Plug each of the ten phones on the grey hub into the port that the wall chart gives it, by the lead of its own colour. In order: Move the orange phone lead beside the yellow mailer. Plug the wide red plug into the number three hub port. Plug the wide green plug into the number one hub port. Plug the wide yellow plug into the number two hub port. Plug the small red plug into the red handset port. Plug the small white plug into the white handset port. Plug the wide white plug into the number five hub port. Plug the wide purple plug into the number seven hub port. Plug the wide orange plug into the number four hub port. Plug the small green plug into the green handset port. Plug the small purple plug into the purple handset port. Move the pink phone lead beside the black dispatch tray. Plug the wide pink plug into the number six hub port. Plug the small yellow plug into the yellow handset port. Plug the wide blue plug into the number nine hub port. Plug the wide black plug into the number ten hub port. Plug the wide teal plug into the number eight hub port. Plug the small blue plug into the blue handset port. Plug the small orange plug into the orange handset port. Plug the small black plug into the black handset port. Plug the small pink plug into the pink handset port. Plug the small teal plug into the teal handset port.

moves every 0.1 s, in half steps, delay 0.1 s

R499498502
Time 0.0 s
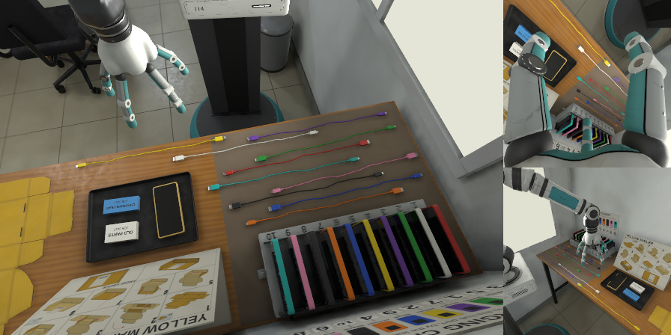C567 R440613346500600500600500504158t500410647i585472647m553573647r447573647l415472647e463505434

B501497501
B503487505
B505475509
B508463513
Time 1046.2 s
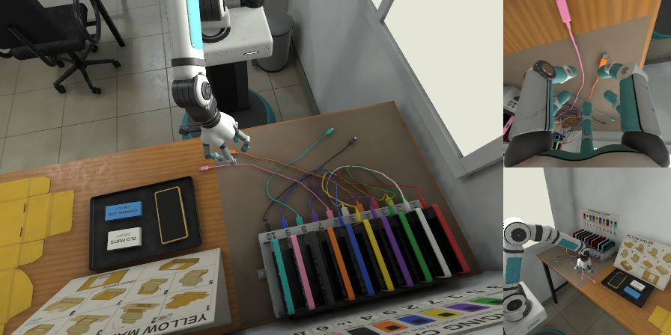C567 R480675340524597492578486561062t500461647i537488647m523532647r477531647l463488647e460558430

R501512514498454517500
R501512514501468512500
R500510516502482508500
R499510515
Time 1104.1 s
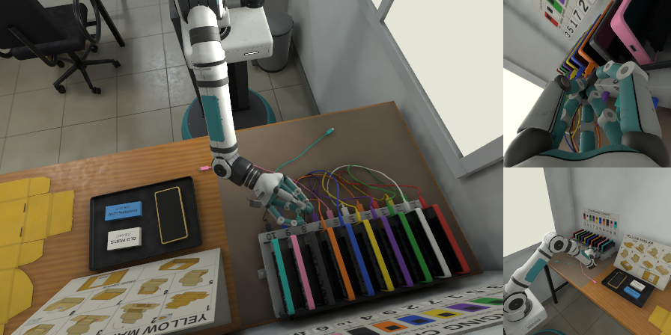C567 R534670291586504449507598520000t500487646i536488646m504499648r497507651l494496650e469591389

hold
hold
R498498500
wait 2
R499498496
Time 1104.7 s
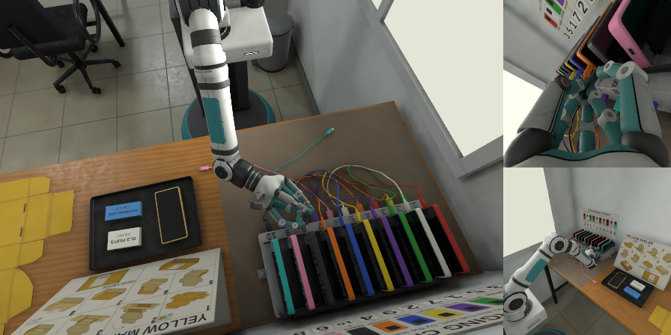C567 R534670290586504449507598520000t500487646i536488646m504499648r497507651l494496650e469591389

R500500492
R500500490
R500500490500502500500
R498498492
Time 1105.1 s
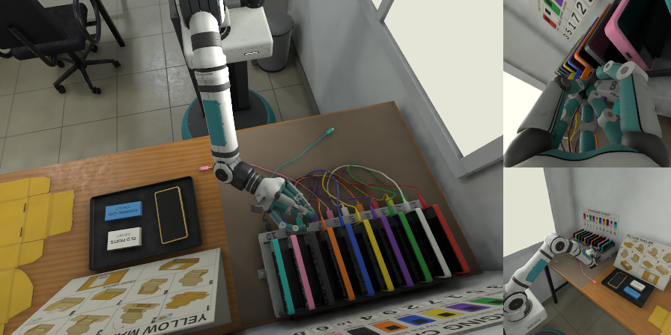C567 R534670288586504449507598520000t500487646i536488646m504499648r497507651l494496650e469592388

R499496494
R499496494
R499498496
R499498496
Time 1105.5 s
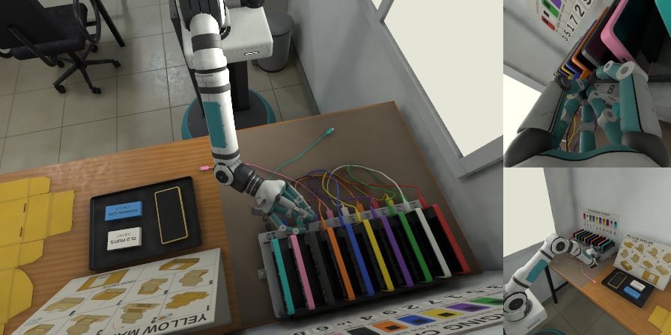C567 R534670287585505448507598520000t500487646i535488646m504499648r497507651l494496650e469593388

R499498496t500505498i495503499m492495496r508487493l513506493
R499498496t500506497i494503498m491494495r509486492l514506492
Rt500507497i492503498m490493494r510484491l516507491
Rt500508496i491504497m489491493r511483490l518507490
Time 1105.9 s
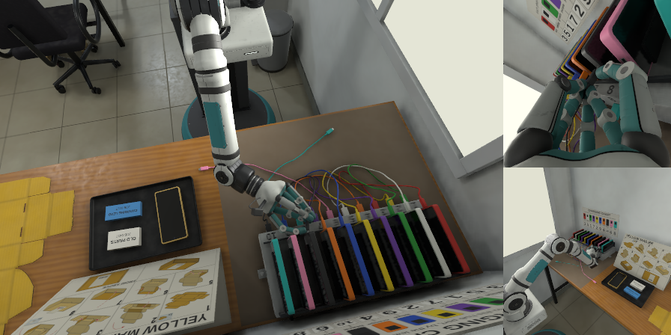C567 R534671286585504448507598520000t500487646i535488646m503499648r497507651l493496650e469593388

hold
hold
R500496500
R499496504
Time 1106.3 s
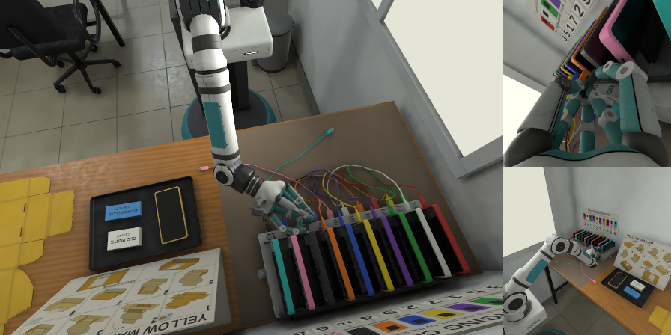C567 R534671286585505448507598520000t500487646i535487646m503498647r497507650l493496651e469593388

R501498504
Rt500507496i493504497m491495494r509485491l516507491
R500498500t500506497i495504498m492497496r508487493l514506493
hold
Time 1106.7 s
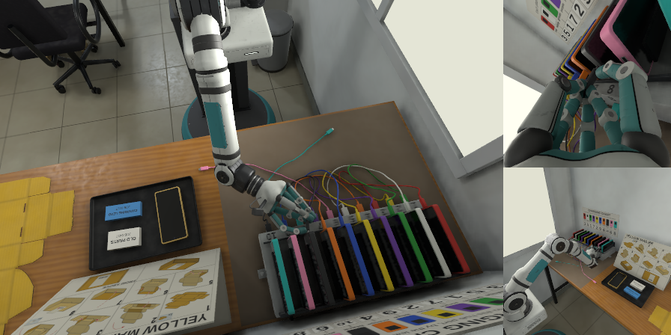C567 R535671287585505448507598520000t500487646i535487646m504497647r497506650l493496651e470593388

R500496498i494503498m491496496r508487492l515506492
R499498496t500507497i493504498m491495495r508485492l516507491
Rt500507496i491504497m490494494r509484490l517507490
Rt500508496m489494494r509483490l518507490
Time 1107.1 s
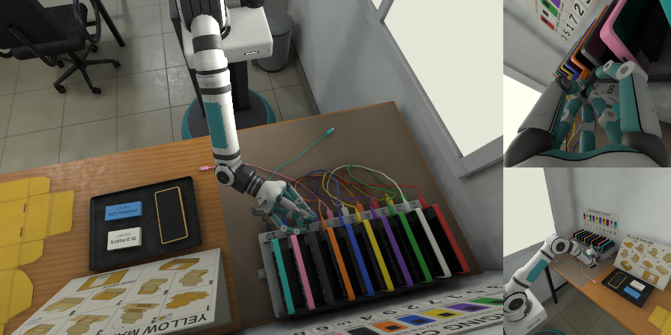C567 R535671286585505448507598520000t500488646i535487646m504497647r498507650l493497651e470593388

Ri491505497
hold
hold
R499496502m490493493
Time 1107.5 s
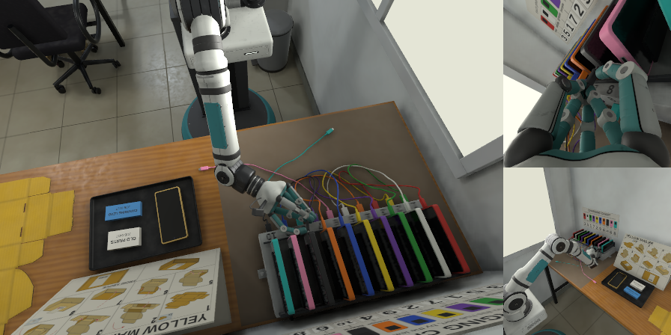C567 R535671286585504448507598520000t500488646i535487645m503497647r498507651l493497651e470594388

R497496505
R497496505
R497498505t500505497i494503498m492497496r507486492l514505492
hold
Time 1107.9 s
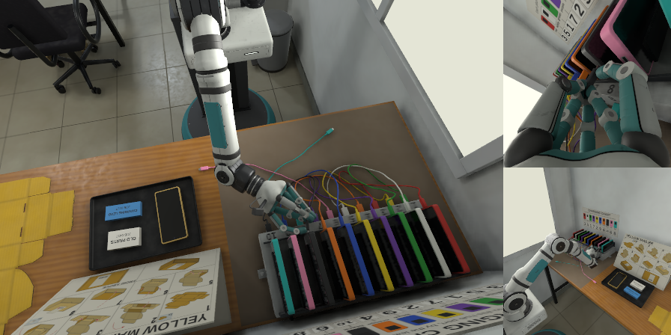C567 R535671287585504448507598520000t500488646i535487646m503497647r498507651l493497651e470593388

hold
hold
R497498503499500504500
R497498503496500509500
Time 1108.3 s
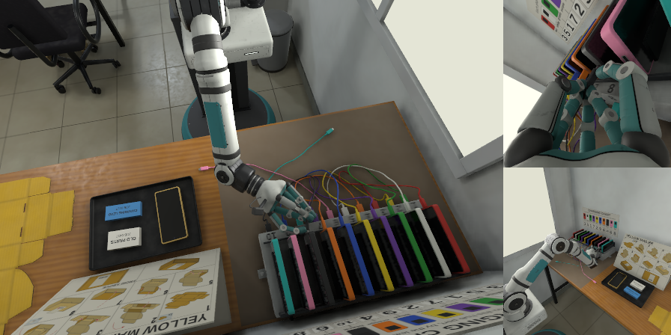C567 R534671287585506448506598520000t500488646i535487646m503497647r498507651l493497651e470593388

R497498503498500507500
hold
R500500500
R500498498
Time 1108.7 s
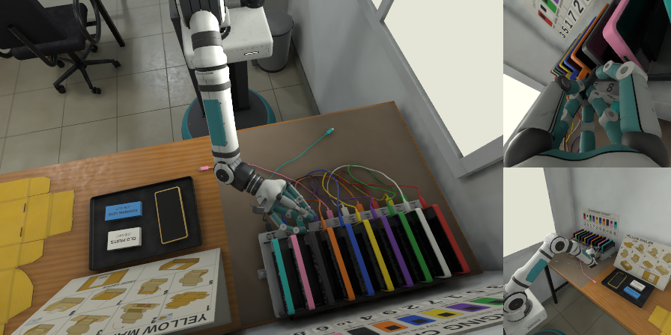C567 R534671287585508448503598519000t500488646i535487646m503497647r498507651l493497651e470592388

R499498496
R499496496
hold
Rt500506497m492496496l516506492
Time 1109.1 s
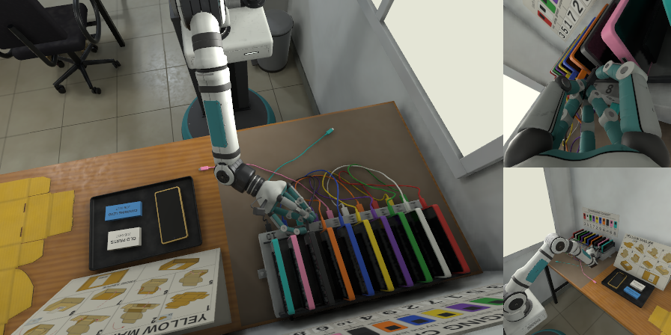C567 R535671286585508448503598519000t500488646i535487646m503497647r497507651l492497651e470593388

Rt500507497i492504498m491495495r509484491l517506491
Rt500508496i491504497m490494494r510483490l518506490
Rl518507490
Ri490504497m489493493
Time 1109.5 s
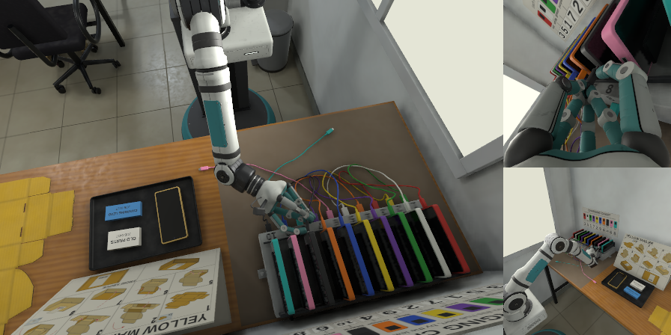C567 R535671286585508448503598519000t500488646i535487646m504496647r499507650l494498650e470592388

Rr508482490l518506490
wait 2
R498496499501500504500
R496494499504498507500
R494494499504498509500
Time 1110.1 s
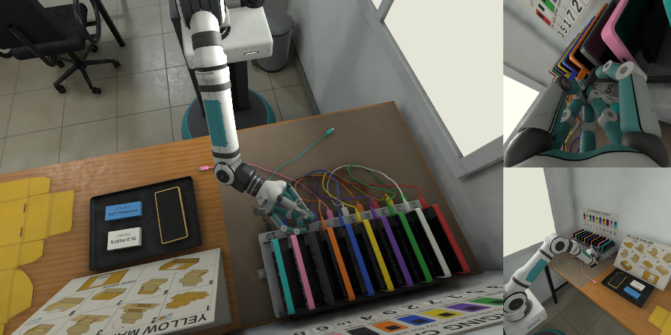C567 R534671286585511449500598520000t500488646i535487646m504496647r499507650l494498650e469591389

R491494498504500509500
R491494498506500509500
R491494498506500507500
R493496498503502505500
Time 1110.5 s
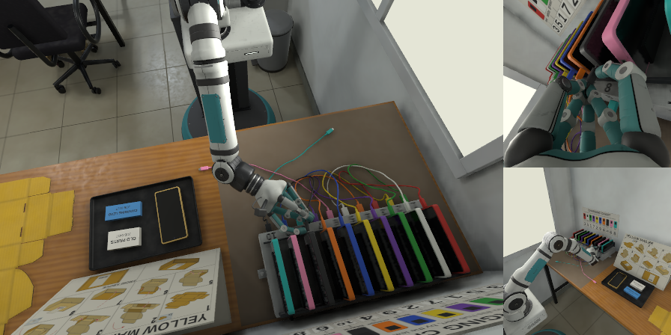C567 R534671286585518450493597524000t500488646i535486646m504496647r499507650l494498650e469589390

R495496497500506502500
R497496497500506500500
R497496495500506500500
hold
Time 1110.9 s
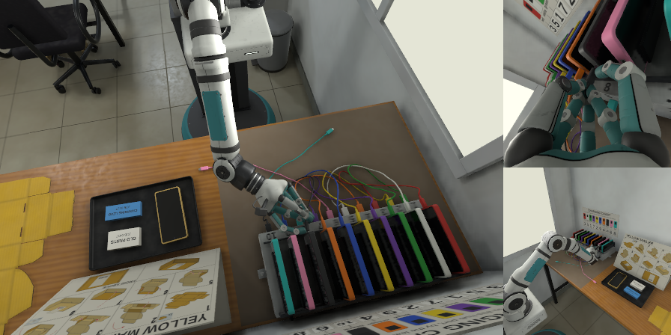C567 R534671286583519448493597525000t500488646i534486646m504496647r499507650l494498650e469588391

Ri491506496
hold
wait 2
R497494495501508498500
R497494497501516498500
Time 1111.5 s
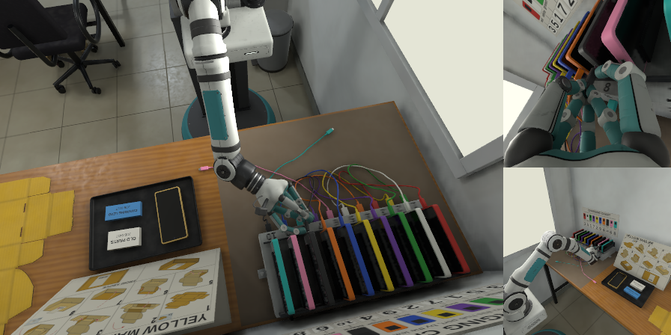C567 R534671286583519447493597525000t500488646i534486646m504496647r499507650l494498650e469588391

R497494497502518500500
R497494497504518499500
R499494496504518499500
R499494496502518500500t500508496
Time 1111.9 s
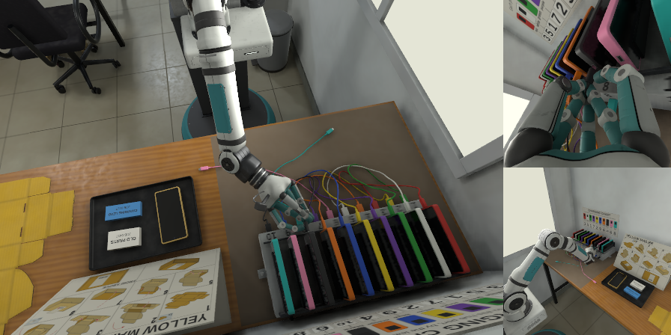C567 R534671286575520437498596528000t500489646i528491643m504496647r500507650l494498650e472585395

R499494496502518500500
R499494496502518500500
R497494497502514500500r508482490
R497496495502512500500
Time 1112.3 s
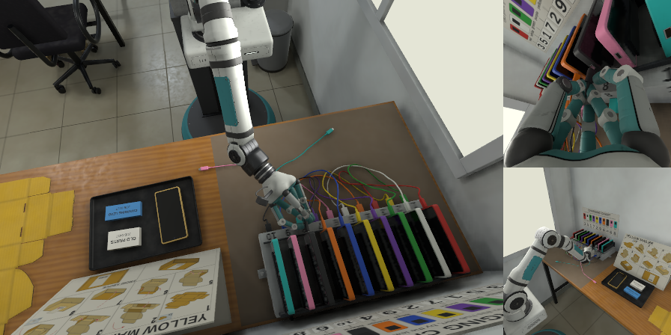C567 R534671286567521429501595530000t500489646i526492643m504495647r500507650l494498650e474582397

R497496495500512500500
R499496494500510500500
R496494493500506500500
hold
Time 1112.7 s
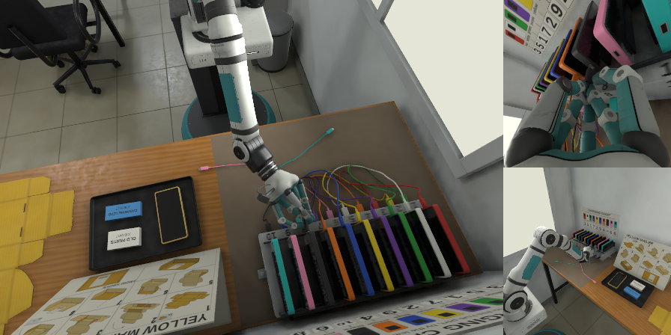C567 R534671286563522426502595530000t500489646i526492643m504495646r501507650l494498650e476582398

hold
hold
Rm489495494
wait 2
R495494497
R496494499
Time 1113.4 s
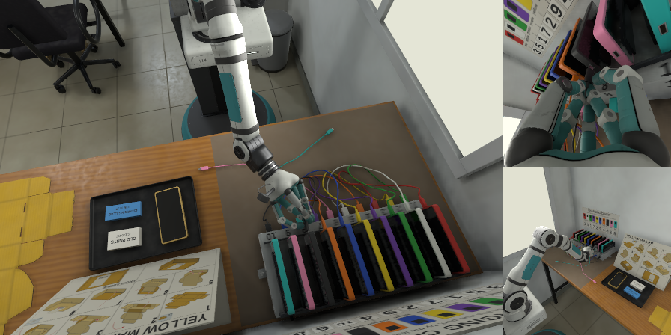C567 R534671286563522425502595530000t500489646i526492643m504494646r501507650l494499650e476582398

R496494501
R497494503
R497496503
hold
